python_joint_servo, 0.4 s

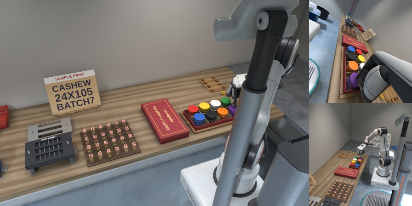R joints 53 17 109 13 95 -160, 423 -240 86, 7 13 -99, 49 86 14, 0, tips 30 62 114, 24 68 177, 9 62 105, -15 57 94, -31 55 85. Torso joints 443. Camera -435 537 914, 74 -29 -61, -36 -93 1
arm.servo_j([0.927, 0.305, 1.905, 0.226, 1.652, -2.792])
arm.gripper.move(0.000)
arm.move_thumb(0.030, 0.062, 0.114)
arm.move_index(0.024, 0.068, 0.177)
arm.move_middle(0.009, 0.062, 0.105)
arm.move_ring(-0.015, 0.057, 0.094)
arm.move_little(-0.031, 0.055, 0.085)
torso.move(0.443)

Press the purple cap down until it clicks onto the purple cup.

arm.servo_j([0.925, 0.322, 1.916, 0.243, 1.616, -2.796])
arm.move_thumb(0.030, 0.063, 0.114)
arm.move_index(0.024, 0.068, 0.178)
arm.move_ring(-0.015, 0.057, 0.095)
